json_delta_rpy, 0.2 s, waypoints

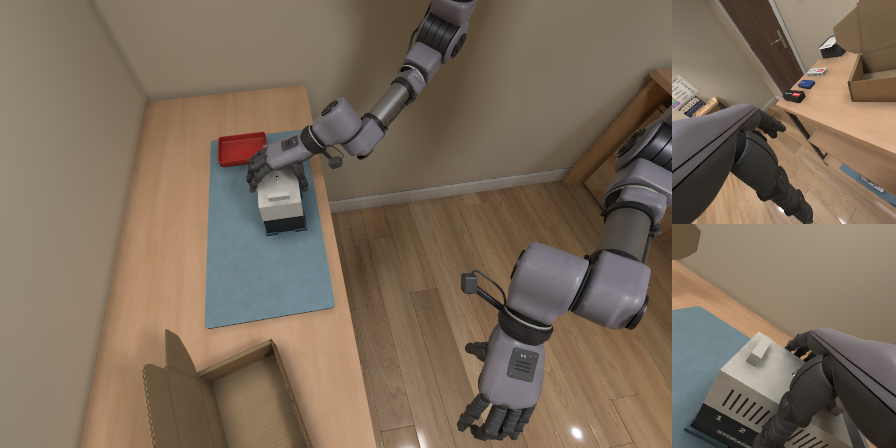R 480 -389 104, 25 -12 -96, 72 -63 27, 96, tips 15 -18 120, 26 109 121, 5 109 122, -17 111 118, -42 113 95. L 599 164 162, 10 -4 -99, -90 -43 -7, 96, tips 15 12 123, 26 -105 124, 5 -106 125, -16 -106 122, -40 -102 103. Base. Camera 782 39 749, -41 -33 -85, -63 77 0

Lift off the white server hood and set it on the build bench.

{"right": {"position": {"x": 0.2, "y": -0.2, "z": 0.4}, "rotation": {"roll": 0.2, "pitch": 0.2, "yaw": -0.4}, "grip": 0.88, "thumb": {"thumb_x": 2.6, "thumb_y": 18.3, "thumb_z": 5.8}, "index": {"index_x": -1.3, "index_y": -11.3, "index_z": 2.9}, "middle": {"middle_x": 0.0, "middle_y": -11.1, "middle_z": 1.7}, "ring": {"ring_x": 1.4, "ring_y": -11.9, "ring_z": 3.0}, "little": {"little_x": -1.0, "little_y": 4.0, "little_z": -4.0}}, "left": {"position": {"x": 0.0, "y": 0.1, "z": 0.0}}, "base": {"forward": 0.1, "left": 0.0, "turn_left": 0.0}}
